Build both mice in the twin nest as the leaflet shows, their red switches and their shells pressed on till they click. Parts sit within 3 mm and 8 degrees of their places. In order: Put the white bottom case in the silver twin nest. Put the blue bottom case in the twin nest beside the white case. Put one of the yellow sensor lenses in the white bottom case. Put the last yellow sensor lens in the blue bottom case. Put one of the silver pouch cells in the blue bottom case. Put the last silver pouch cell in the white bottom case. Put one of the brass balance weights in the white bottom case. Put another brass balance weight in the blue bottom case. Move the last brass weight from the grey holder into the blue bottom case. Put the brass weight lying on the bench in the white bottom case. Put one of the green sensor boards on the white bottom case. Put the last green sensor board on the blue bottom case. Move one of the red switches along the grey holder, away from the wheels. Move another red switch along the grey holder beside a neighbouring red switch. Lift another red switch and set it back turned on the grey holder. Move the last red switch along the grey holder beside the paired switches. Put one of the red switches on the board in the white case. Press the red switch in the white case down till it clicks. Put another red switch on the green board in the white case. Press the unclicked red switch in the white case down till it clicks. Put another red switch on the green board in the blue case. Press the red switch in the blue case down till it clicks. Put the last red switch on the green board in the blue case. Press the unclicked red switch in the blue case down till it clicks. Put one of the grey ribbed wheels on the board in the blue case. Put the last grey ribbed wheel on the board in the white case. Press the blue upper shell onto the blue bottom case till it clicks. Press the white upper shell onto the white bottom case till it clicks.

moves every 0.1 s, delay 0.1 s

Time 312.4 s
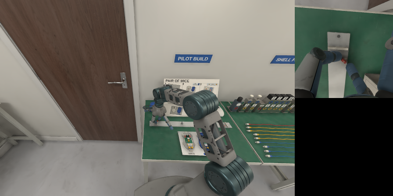C541 R518669382500600500568500574020t500481658i624500638m500520658r376500638e549574324

Rt500505500m500494500
Rt500506500m500494500
Rt500502499m500497498
Ri499500501r501500501
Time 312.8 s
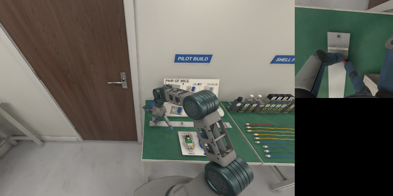C541 R518669382500600500568500574009t500486659i624500638m500515659r376500638e549574324

Ri498500502r502500502
hold
hold
R502489499500499500500
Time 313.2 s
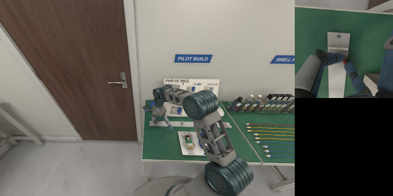C541 R518669382500600500568500574010t500486658i622500640m500514657r378500640e549574324

R507479496500498500500
R519479490500495500500
R532485484500491500500
R542492480500488500500
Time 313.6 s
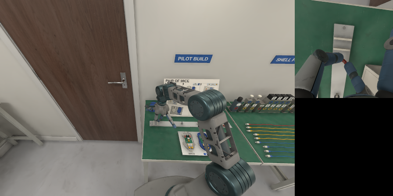C541 R524662379500600500563500577010t500486658i622500640m500514657r378500640e552570320

R547496477499486500500
R548499476499485500500
R549500476500485500500
R549500476500486499500
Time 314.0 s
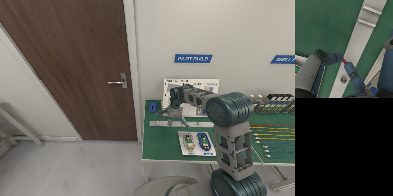C541 R544661370499600500546500589010t500486658i622500640m500514657r378500640e562564309

R549500476500486499500
R548500476499486500500
R549500476499486500500
R548500476500485499500
